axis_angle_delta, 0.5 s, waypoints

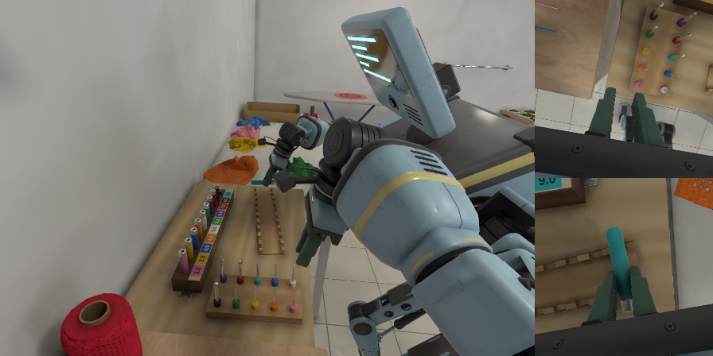R 501 -331 56, 40 8 -91, 13 -99 -3, 16. L 395 252 225, 26 1 -97, 1 -100 -1, 21. Base. Camera 441 647 567, 5 -89 -45, -100 -8 4

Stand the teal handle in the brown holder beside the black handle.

right position: 3.6 1.7 6.3; rotation: 0.56 0.51 -0.65 40.7; gripper: 0.0
left position: 0.0 0.0 0.0
base: 0.0 0.0 0.0
